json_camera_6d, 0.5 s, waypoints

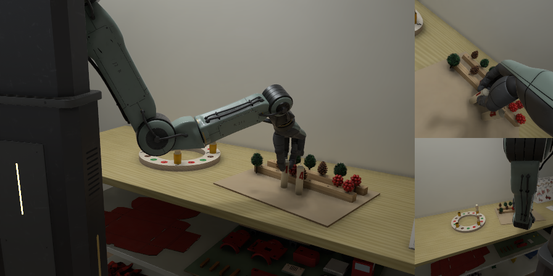R 245 83 1300, 1 96 29, 56 -25 79, 11, tips 20 41 148, 31 70 150, 8 73 150, -13 48 73. Base. Camera 506, 1 -96 -26
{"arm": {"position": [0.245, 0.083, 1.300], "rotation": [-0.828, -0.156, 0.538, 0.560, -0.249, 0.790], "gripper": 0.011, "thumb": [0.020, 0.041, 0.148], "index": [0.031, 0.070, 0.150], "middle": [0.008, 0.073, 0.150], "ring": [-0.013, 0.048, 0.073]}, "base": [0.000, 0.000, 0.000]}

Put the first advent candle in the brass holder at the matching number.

{"arm": {"position": [0.231, 0.011, 1.300], "rotation": [-0.832, -0.159, 0.531, 0.554, -0.247, 0.795], "gripper": 0.000, "thumb": [0.021, 0.060, 0.142], "index": [0.029, 0.059, 0.146], "middle": [0.007, 0.063, 0.145], "ring": [-0.013, 0.050, 0.069]}, "base": [0.000, 0.000, 0.000]}
